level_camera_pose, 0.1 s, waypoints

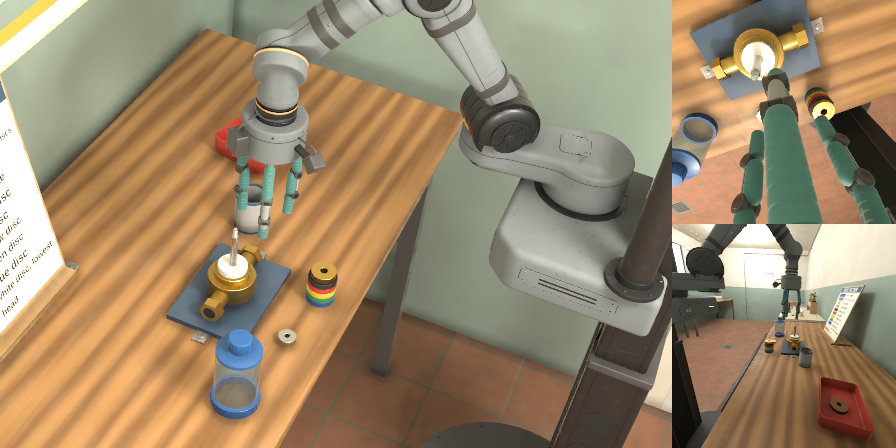R 27 1200 1348, -1 100 0, 1 0 100, 68. Camera 1394, 8 67 74, 99 -12 0
R507800587499600500501500600068

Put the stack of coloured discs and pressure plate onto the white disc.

R519803589500600500503500600068
